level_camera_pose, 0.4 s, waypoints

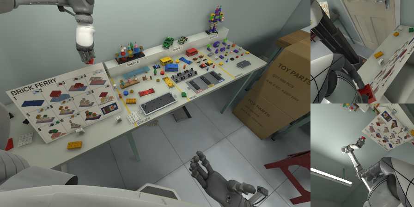R 164 367 71, -26 -95 18, -75 31 58, 104, tips 9 -10 133, 25 112 135, 7 113 135, -11 113 131. L -316 382 558, -16 97 17, -12 -19 97, 6, tips 17 -34 122, 19 -65 124, 7 -47 73, -11 -45 64. Base. Camera 700, 0 80 60, 100 0 0
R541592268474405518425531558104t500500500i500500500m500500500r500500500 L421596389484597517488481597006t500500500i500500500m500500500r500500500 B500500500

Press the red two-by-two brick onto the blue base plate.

L421596390484597517488481597000t499497499i500504498 B458597502
